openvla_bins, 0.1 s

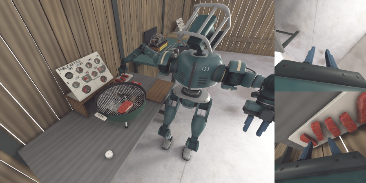R -184 -214 1522, -17 53 83, -81 40 -42, 50. L 482 164 513, -9 92 38, 84 28 -46, 34. Base. Camera 856, -7 -79 -61

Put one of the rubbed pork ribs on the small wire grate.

128 129 132 128 126 128 117 128 128 128 128 128 128 78 128 128 128
